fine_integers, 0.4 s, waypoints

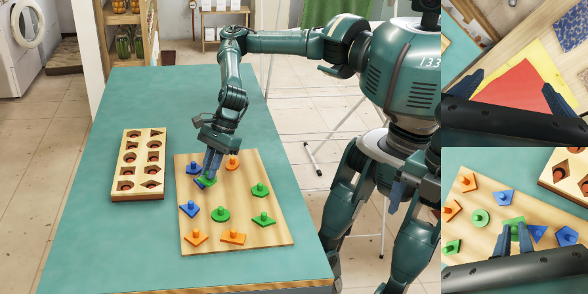R 508 -287 82, 43 1 -90, 3 -100 1, 15. L 479 254 240, 0 0 -100, 0 100 0, 110. Base. Camera 1133 421 755, -58 -62 -53, -73 69 0
50848,-28691,8181,30645,556,6873,1466,47949,25387,23961,-26,31411,-13,11000,0,0,0

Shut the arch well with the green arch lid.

60357,-37988,8220,29197,-5809,6546,1187,47952,25386,23964,-27,31413,-12,11000,5,-1,1
